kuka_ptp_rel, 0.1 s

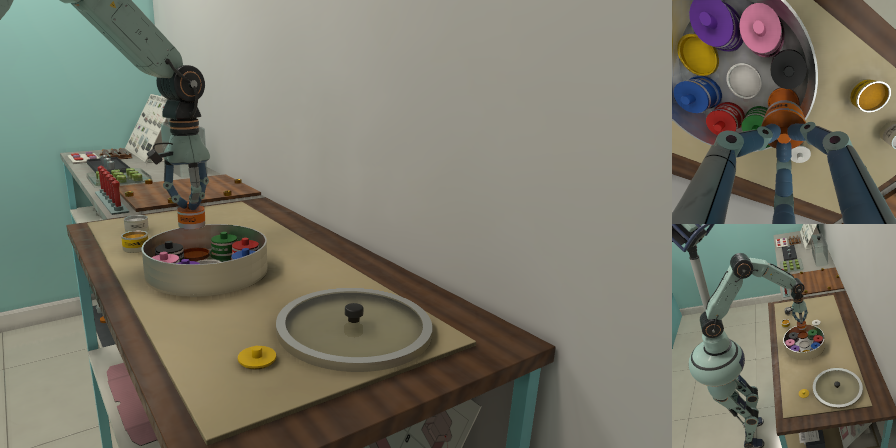R joints -15 30 101 -1 45 -74, 492 129 141, 1 0 -100, 0 100 0, 10, tips 0 -13 146, 12 7 146, -11 6 146. Torso joints 318. Base. Camera 168 -977 444, 51 81 -30, 85 -53 1

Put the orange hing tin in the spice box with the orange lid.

PTP_REL {A1 0.09, A2 0.86, A3 0.10, A4 -0.01, A5 -0.94, A6 -0.06}
GRIP(0.0)
